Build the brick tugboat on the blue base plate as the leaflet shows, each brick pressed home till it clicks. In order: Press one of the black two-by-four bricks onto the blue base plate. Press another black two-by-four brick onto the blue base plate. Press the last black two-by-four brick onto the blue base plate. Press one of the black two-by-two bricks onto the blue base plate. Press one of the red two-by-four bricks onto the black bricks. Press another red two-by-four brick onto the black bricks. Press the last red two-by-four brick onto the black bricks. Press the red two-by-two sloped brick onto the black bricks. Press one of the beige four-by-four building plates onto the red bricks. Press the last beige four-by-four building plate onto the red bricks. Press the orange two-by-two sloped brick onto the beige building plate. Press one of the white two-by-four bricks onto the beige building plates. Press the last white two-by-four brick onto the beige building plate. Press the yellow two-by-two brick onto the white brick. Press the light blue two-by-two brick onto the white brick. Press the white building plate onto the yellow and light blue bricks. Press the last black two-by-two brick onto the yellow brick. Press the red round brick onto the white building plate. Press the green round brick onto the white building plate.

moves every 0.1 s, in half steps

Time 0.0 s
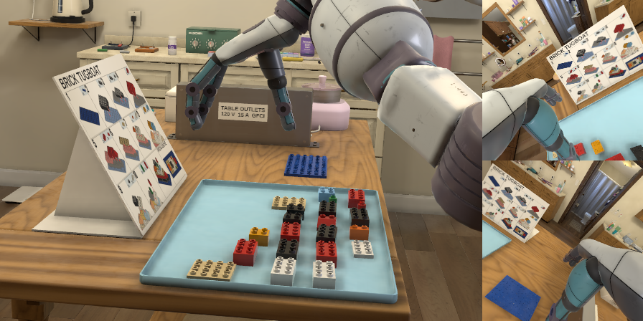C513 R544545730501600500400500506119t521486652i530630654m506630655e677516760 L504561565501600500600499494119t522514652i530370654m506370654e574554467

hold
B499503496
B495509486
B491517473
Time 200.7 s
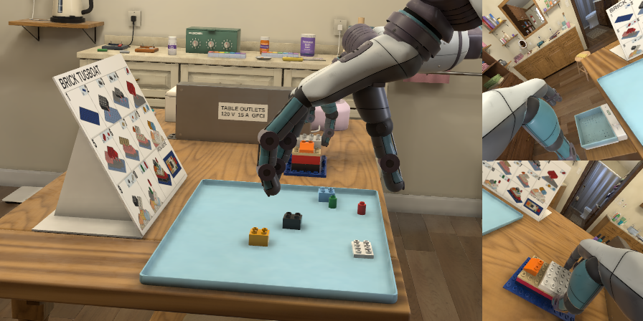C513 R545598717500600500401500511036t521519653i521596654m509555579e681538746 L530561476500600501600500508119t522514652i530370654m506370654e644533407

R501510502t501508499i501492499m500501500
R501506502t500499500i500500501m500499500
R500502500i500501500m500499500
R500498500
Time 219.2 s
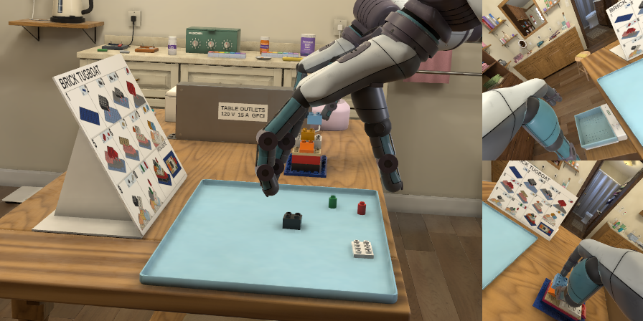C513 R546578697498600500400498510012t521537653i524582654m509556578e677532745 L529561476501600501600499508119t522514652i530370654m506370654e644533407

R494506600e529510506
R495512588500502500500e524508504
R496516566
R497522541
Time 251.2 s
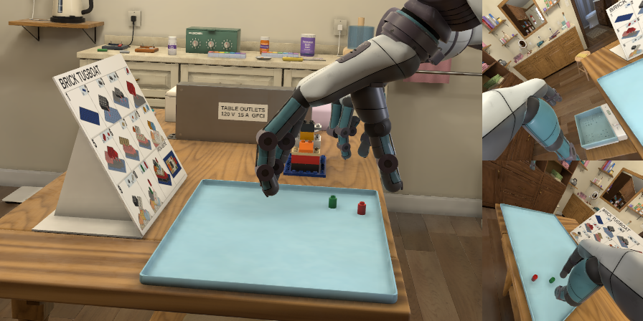C513 R560587629499600500416499445010t522537653i523579655m509554593e650530737 L529561476501600501600499508119t522514652i530370654m506370654e644533407

R515556429497480499500e451524481
R512556450498482501500e464526484
R507548472498488501500e481522493
R503536488498492501500e492516497
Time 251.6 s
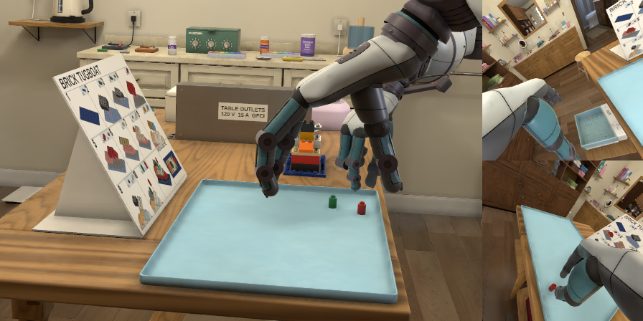C513 R563598618499600499424499435010t522537653i523579655m509554593e642535734 L529561476501600501600499508119t522514652i530370654m506370654e644533408

R501520497
R500506500
hold
hold
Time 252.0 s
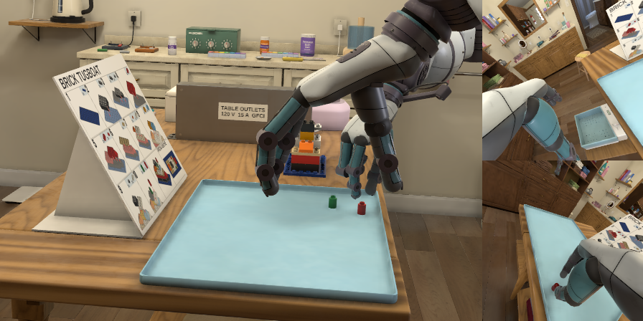C513 R563601617499600499425498434010t522537653i523579655m509554593e641536734 L529561476501600501600499508119t522514652i530370654m506370654e644533407

R500512500
R501526502
R499530503
R498524501
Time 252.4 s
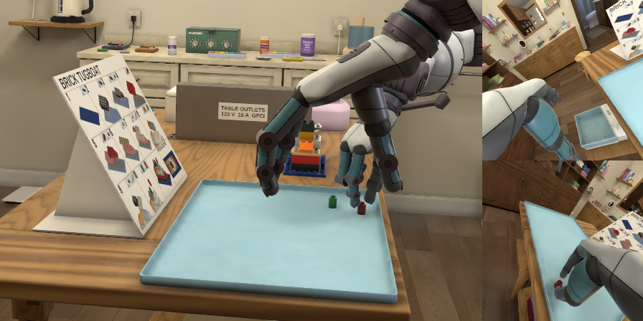C513 R563606617499600498425498434010t522537653i523579655m509554593e641538734 L529561476501600501600499508119t522514652i530370654m506370654e644533407

R499518498
R500514500
hold
hold
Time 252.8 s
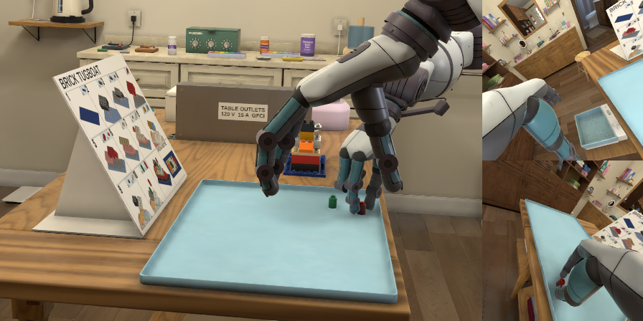C513 R563608617499600498425498434010t522537653i523579655m509554593e641540734 L529561476501600501600499508119t522514652i530370654m506370654e644533407

R500500500
hold
Rt500502500i500498500
Rt500505500i501495500
hold
Rt499505500i500494500
Rt500504500i500495500
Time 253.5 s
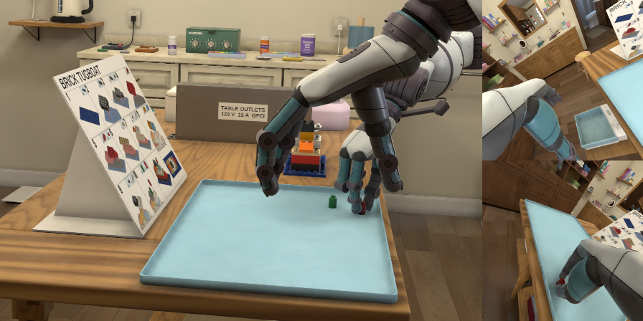C513 R563608617499600498425498434003t521541654i524574655m509554593e641540734 L529561476501600501600499508119t522514652i530370654m506370654e644533407

Rt500502499i500497499m500500499
Rt501505498i501495498m500500496
Rt501507498i501494498m500499496
R500498500t501508498i501493498m500500496
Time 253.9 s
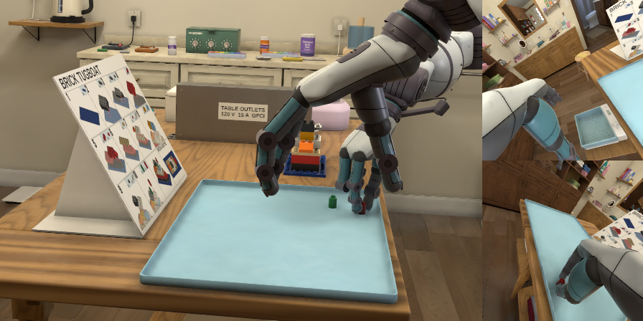C513 R563608617499600498425498434001t521542653i524574655m509554590e641540734 L529561476501600501600499508119t522514652i530370654m506370654e644533407

R500484500m500500496
R500468500m500500496
R499446507m500500496e507468501
R497430517e515460504
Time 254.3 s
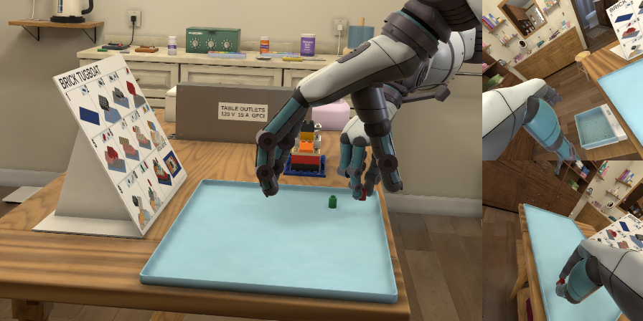C513 R562599618498600499425498434001t521542653i524574655m509554585e642536734 L529561476501600501600499508119t522514652i530370654m506370654e644533407

R490424545m500500496e535466512
R482430570e552474522
R478440590499502498500m500500496e560484525
R477452597e557496522
